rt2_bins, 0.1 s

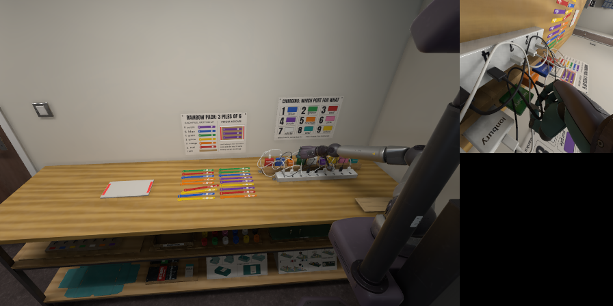R 763 79 121, 90 -2 -43, -8 98 -20, 2, tips 18 34 107, 18 58 108, 7 45 63, -10 43 56, -22 42 51. Base. Camera -380 531 823, 85 0 -52, 0 -100 0

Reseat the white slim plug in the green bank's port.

0 128 128 128 128 128 128 255 128 128 128 128 128 128 128 128 128 128 128 128 128 128 128 128 128 128
